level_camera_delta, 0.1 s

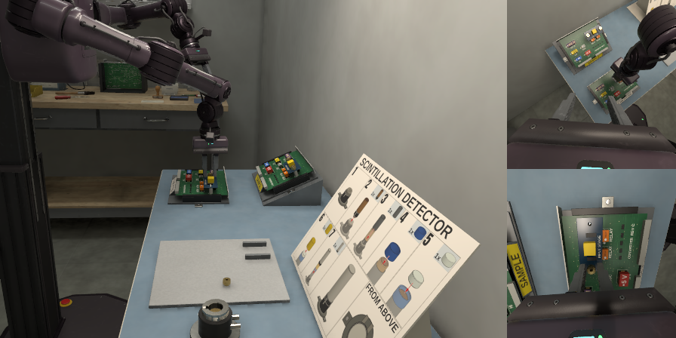R -125 455 1295, 0 100 0, -98 0 -18, 21. L -164 181 1481, 42 87 -27, -55 0 -84, 60. Base. Camera 1321, 1 32 95, 100 -4 0

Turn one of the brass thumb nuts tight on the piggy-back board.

R500500500500449500500 L500500500 B500500500
